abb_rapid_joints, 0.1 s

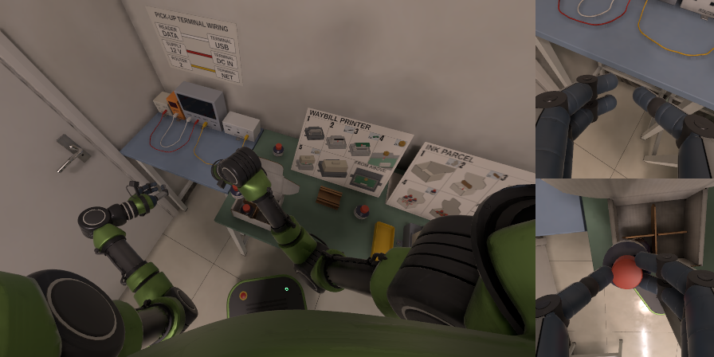R joints -38 10 122 5 -91 155, 461 55 227, 19 -11 -98, -50 -87 0, 20, tips 0 -19 144, 12 18 146, -12 19 146. L joints 40 -2 106 66 -99 34, 535 363 147, 82 -12 -56, -14 -99 0, 14, tips 0 16 145, 12 -15 147, -12 -15 146. Torso joints 712. Base. Camera 100 -7 852, 51 -7 -86, -13 -99 0
T_ROB_R: MoveAbsJ [-38.3,10.5,122.0,4.7,-90.9,155.3], vmax, fine, tool0;
T_ROB_R: g_MoveTo 20.2;
T_ROB_R: Set_thumb [0.0,-18.8,143.9];
T_ROB_R: Set_index [11.5,17.9,145.6];
T_ROB_R: Set_middle [-11.5,19.1,145.8];
T_ROB_L: MoveAbsJ [40.4,-1.8,105.6,66.2,-99.4,34.3], vmax, fine, tool0;
T_ROB_L: g_MoveTo 14.2;
T_ROB_L: Set_thumb [0.0,16.5,145.1];
T_ROB_L: Set_index [11.5,-15.0,146.6];
T_ROB_L: Set_middle [-11.5,-14.6,146.4];
Set_torso [711.9];
Set_base [0.0,0.0,0.0];

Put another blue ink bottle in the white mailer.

T_ROB_R: MoveAbsJ [-36.9,0.7,127.1,3.3,-86.6,156.0], vmax, fine, tool0;
T_ROB_R: g_MoveTo 5.3;
T_ROB_R: Set_thumb [0.0,-2.2,137.1];
T_ROB_R: Set_index [11.5,3.4,140.7];
T_ROB_R: Set_middle [-11.5,2.5,139.8];
T_ROB_L: MoveAbsJ [40.5,-1.8,105.5,66.1,-99.4,34.2], vmax, fine, tool0;
T_ROB_L: g_MoveTo 13.8;
T_ROB_L: Set_thumb [0.0,16.8,145.1];
T_ROB_L: Set_index [11.5,-14.4,146.5];
T_ROB_L: Set_middle [-11.5,-14.5,146.4];
Set_base [-0.1,-0.2,0.0];
